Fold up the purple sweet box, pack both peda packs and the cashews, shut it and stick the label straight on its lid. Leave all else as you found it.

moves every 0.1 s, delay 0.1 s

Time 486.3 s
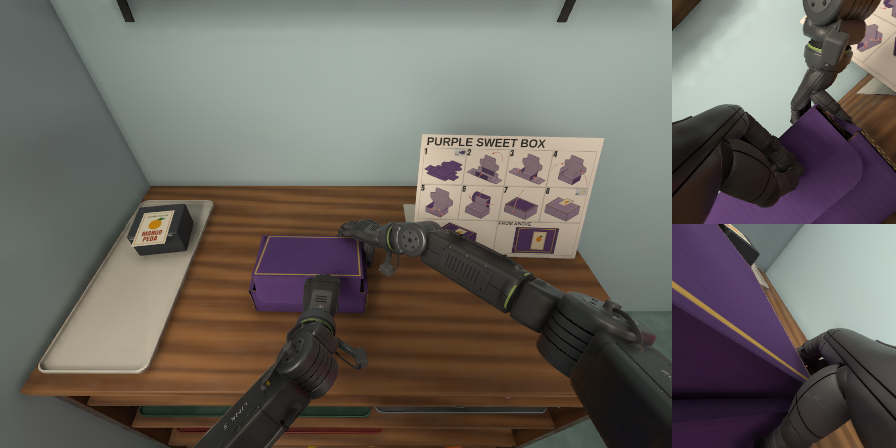C546 R510650371475595519428469562081t513489603i514588604m503589605r490590602l476588586e579596290 L498638334507581558489559420000t512465602i519460605m503464602r490461601l477456592e437629239

Ri509486504 L499489501509501499500t500498499
Ri509486503 L499488503508501499500t500499499
Ri509487503 L500488504507501499500
L500488506506501499500e498499505
Ri507490502 L500488507505500499500e498499507
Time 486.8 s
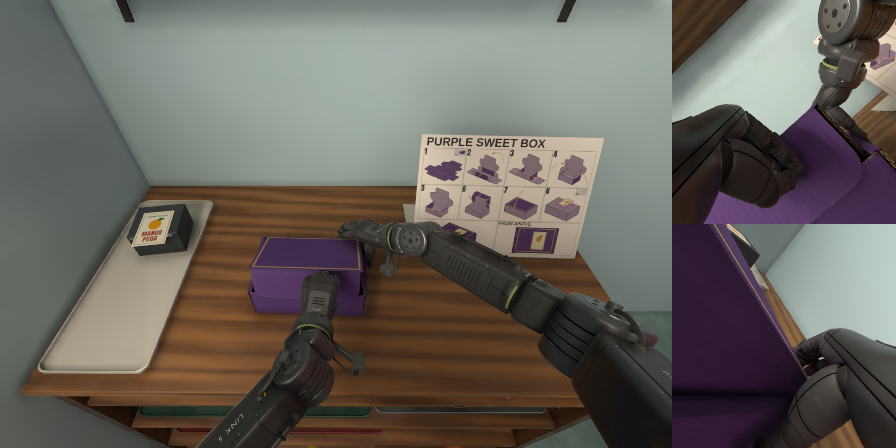C546 R510650371475595520428468561081t513489603i519585605m503589605r490590602l476588586e580596290 L498633335509574567489568427000t512464601i520460605m502461604r490459602l477456592e437629237

Ri506489502 L500488508504500499500m498493503e497499511
L500490508503500499500e496498513
Ri505490502 L500493506
Ri505491502
hold
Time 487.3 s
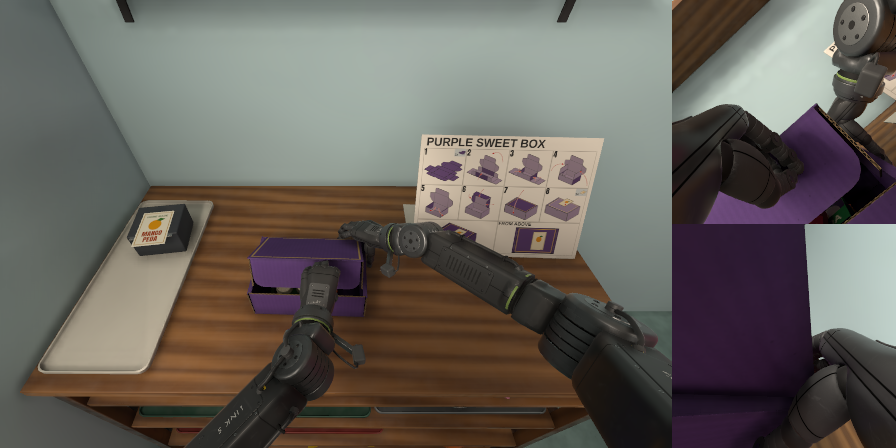C546 R510650371475595520427468561081t513489603i519584605m503589605r490590602l476588586e580596290 L498629337510571570490571430000t512463601i520459605m502460604r490458602l477456592e435628240

Li500498501m499495502
Ri504489502 Lt501499500
Ri504490502
Ri503490502 Li500499500
Ri503491502 Lt501499500m499496502
